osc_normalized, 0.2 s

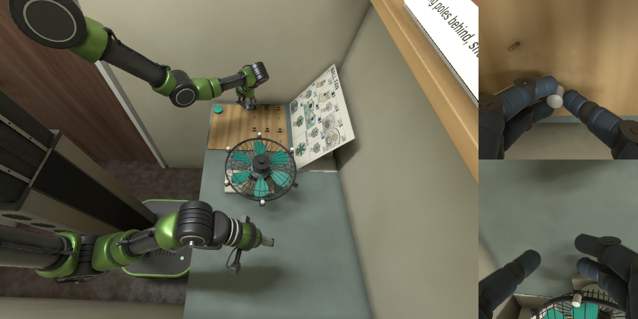R 544 -157 236, 34 6 -94, -93 18 -32, 30, tips 0 -24 146, 12 23 147, -12 23 147. L 519 545 51, 12 8 -99, -97 21 -10, 4, tips 0 12 145, 12 -9 147, -12 -10 146. Base. Camera 498 -269 877, -1 51 -86, 100 3 0

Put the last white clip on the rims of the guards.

[0.000, 0.000, 0.000, 0.000, 0.000, 0.000, 0.52, 0.000, 0.000, 0.000, 0.000, 0.000, 0.000, 0.000, 0.000, 0.000, 0.153, -0.216, 0.120, 0.012, -0.019, -0.219, 1.00, 0.000, 0.000, 0.000, 0.000, 0.000, 0.000, 0.000, 0.000, 0.000, 0.000, 0.000, 0.000]
